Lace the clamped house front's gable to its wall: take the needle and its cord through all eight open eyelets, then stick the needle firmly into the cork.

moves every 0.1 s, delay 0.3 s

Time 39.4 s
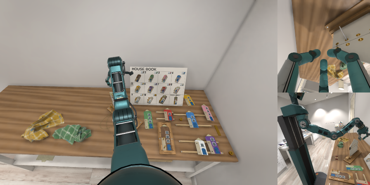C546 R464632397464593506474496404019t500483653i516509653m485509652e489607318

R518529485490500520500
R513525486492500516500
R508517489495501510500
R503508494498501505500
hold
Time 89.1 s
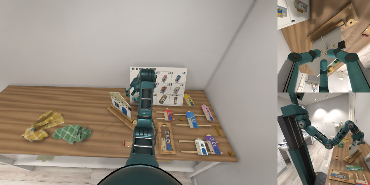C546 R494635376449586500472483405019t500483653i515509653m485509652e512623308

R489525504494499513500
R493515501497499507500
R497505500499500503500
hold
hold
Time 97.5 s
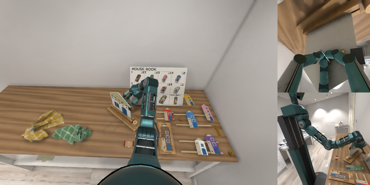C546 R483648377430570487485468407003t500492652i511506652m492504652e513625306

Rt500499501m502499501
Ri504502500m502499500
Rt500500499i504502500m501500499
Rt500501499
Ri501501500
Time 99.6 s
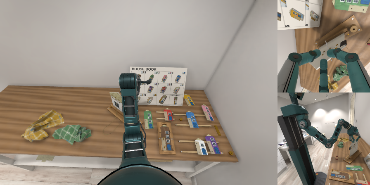C546 R489623370490594533466528410017t500483653i515509652m486508653e493630299

R480507486513504476500
R479511487513503476500
R480516490513502475500
R481519493513501475500
R482523496513499476500
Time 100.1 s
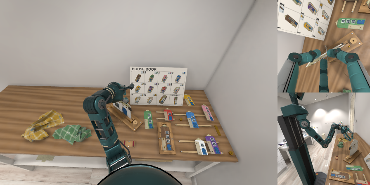C546 R482623363529580553477560423017t500483653i515509652m486508653e483638283

R484525499512497477500
R488523502509497481500
R492517503506498487500
R496509502504498493500
hold
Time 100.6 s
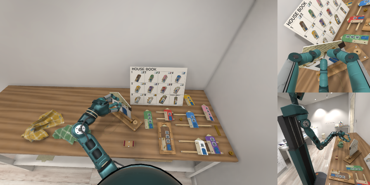C546 R472634360558541570512580442017t500483653i515509652m486508653e485645266

R501501500500500500500
R501500500
R501500501
R503502504498501501500
R506505508497502502500
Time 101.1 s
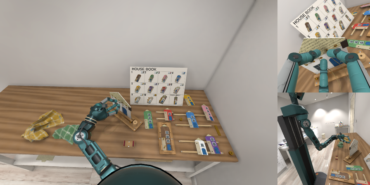C546 R470637361561533573521582446017t500483653i515509652m486508653e486645265

R507506509498502503500
R507507509499501502500
R507507508
R506506507
R504504504
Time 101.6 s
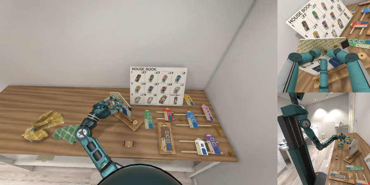C546 R473640365561537570517580443017t500483653i515509652m486508653e486645267

hold
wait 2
Rt500506501i496497501m505497500
hold
Rt500507499i495497500m505497499
Ri493496498m506496498
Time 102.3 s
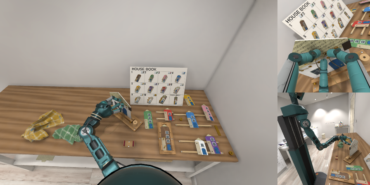C546 R475642367561537570517580443017t500483653i515509652m486508653e486645268

Rt500503499
hold
Rt500502500i496498498m505497498
Rt500503500i494496497m506496497
Ri492495495m507496496
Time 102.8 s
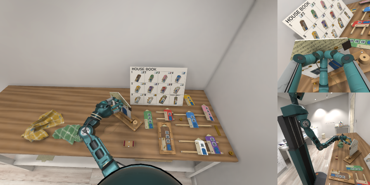C546 R475642367561537570517580443002t500491653i508505652m492504652e486645268

Rt500504498i491495495m508495496
Rm508495495
Rt500505496i491495494
hold
R500500499
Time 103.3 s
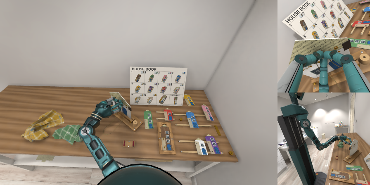C546 R475642367561537570517580443000t500491653i507504652m493504652e486645268

R495500494t500501500i498499500m501500500
R489500488t500502500i497498499
R482495480499500501500t500504500i496497499m502499499
R476486474t500505499i493496497m503498498
R470476468t500506498i492495496m505497497
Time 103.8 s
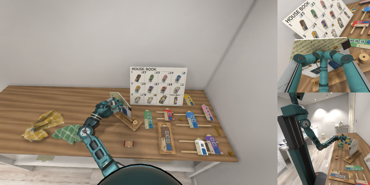C546 R473642365561537570517580443001t500490653i507504652m493504652e486645267

R466469463500499501500t500506496i491495495m505497496
R465465460501497502500
R464461460502496502500
R464459461503496501500
R464459461503495501500
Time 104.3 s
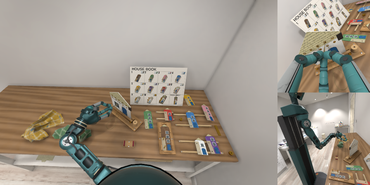C546 R458631348559538571516580443000t500491653i507504652m493504652e479644263

R464459460503495501500
R464459460502496502500
R463459461502496502500
R463459461503496501500
R464460461503495501500
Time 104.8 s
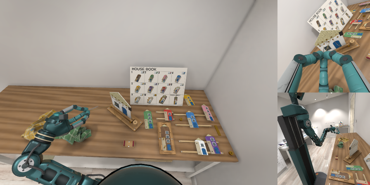C546 R438609327551536578519584449000t500491653i506504652m493504651e463638257

R464459461503495501500
R465459461503495501500
R464459461503495502500
R464460461503495502500
R465461462502496501500
